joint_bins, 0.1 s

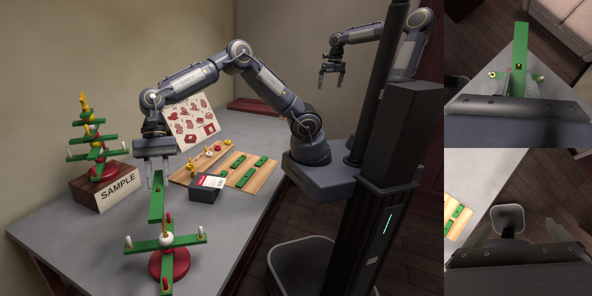R joints -10 12 9 97 -21 79 24, 407 -180 376, 0 0 -100, 0 -100 0, 110. L joints 71 30 -42 66 -10 61 -101, -111 744 291, -57 6 -82, 11 99 -1, 29. Torso joints 576. Base. Camera -653 719 656, 86 -24 -45, -28 -96 -1

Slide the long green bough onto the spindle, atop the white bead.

128 128 128 128 128 128 128 255 129 134 129 132 129 120 132 0 128 128 128 128
